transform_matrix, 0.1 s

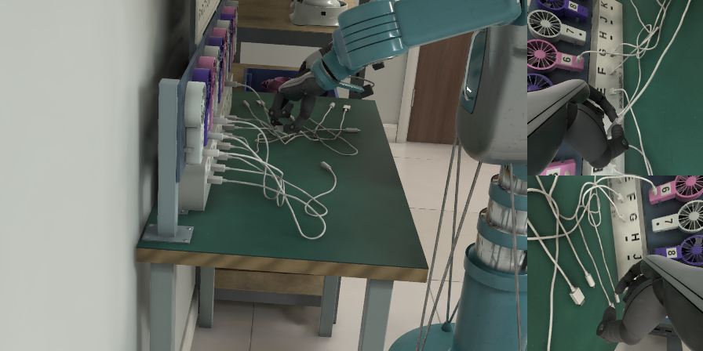R 491 -289 77, 30 -42 -86, 81 59 0, 15, tips 17 26 106, 18 68 107, 7 43 74. L 504 102 91, 29 39 -87, -80 60 0, 0, tips 18 -36 106, 20 -57 107, 7 -45 63. Base. Camera 309 1539 605, 14 -91 -39, -98 -18 6
right matrix: -0.503 0.811 0.300 0.491 0.694 0.586 -0.418 -0.289 -0.515 -0.002 -0.857 0.077; gripper: 0.015; thumb: 0.017 0.026 0.106; index: 0.018 0.068 0.107; middle: 0.007 0.043 0.074
left matrix: -0.525 -0.800 0.289 0.504 -0.700 0.600 0.388 0.102 -0.484 0.001 -0.875 0.091; gripper: 0.000; thumb: 0.018 -0.036 0.106; index: 0.020 -0.057 0.107; middle: 0.007 -0.045 0.063
base: 0.000 0.000 0.000

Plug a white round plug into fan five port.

right matrix: -0.503 0.811 0.300 0.491 0.694 0.586 -0.419 -0.289 -0.515 -0.002 -0.857 0.076; index: 0.018 0.067 0.107; middle: 0.007 0.043 0.073
left matrix: -0.627 -0.697 0.348 0.522 -0.612 0.717 0.334 0.093 -0.483 -0.003 -0.876 0.102; thumb: 0.019 -0.047 0.100; index: 0.021 -0.046 0.100
